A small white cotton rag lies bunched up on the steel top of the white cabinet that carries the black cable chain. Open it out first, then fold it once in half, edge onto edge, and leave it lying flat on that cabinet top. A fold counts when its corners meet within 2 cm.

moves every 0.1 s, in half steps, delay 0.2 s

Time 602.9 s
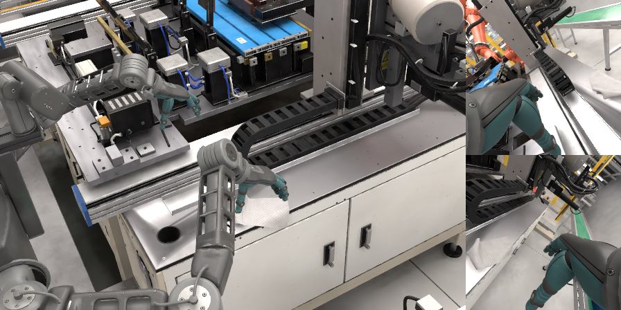C538 R499744516500600499588501547096t515488623i521606624m504606625r487607622e467718416 L443736601500600501412500453096t515512623i521394624m504394625r487393622e340724607

hold
R500496500 L500496500
R500486500e500486500 L500486500e500486500
R500472500e500472500 L500474500e500472500
R500458500e500458500 L500460500e500460500
R500450500e500454502 L500450500e502454499
R500442500e500450502 L500442500e504450499
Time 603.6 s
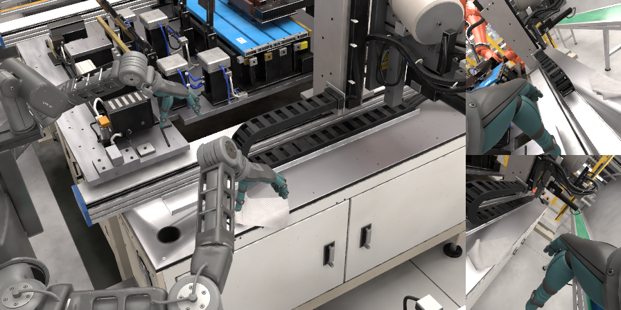C538 R499741516500600499588501547096t515488623i521606624m504606625r487607622e467713416 L443732601500600501412500453096t515512623i521394624m504394625r487393622e341720607

R500448500e500450502 L500446500e500448498
R500452500e500450500 L500452500e500450500
R500452500e500450500 L500452500e500452500
R500450500e500452500 L500452500e500454500
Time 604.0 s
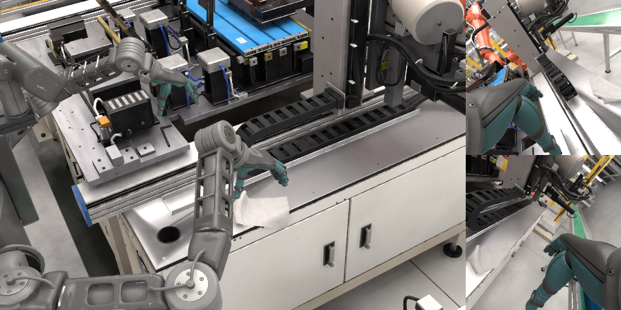C538 R499730516500600499588501547096t515488623i521606624m504606625r487607622e467703416 L443721601500600501412500453096t515512623i521394624m504394625r487393622e341710607

R500454500e500454500 L500454500e500454500
R500456500e500456500 L500456500e500454500
R500456500e500454500 L500454500e500454500
R500456500e500454500 L500454500e500454500
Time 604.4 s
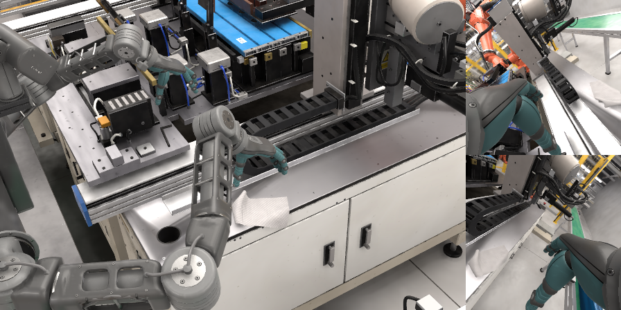C538 R499720516500600499588501547096t515488623i521606624m504606625r487607622e467694416 L443712601500600501412500453096t515512623i521394624m504394625r487393622e341700607

R500456500e500454500 L500454500e500454500
R500454500e500454500 L500456500e500454500
R500460500e500456500 L500460500e498456500
R500470500e500462498 L500470500e494462501
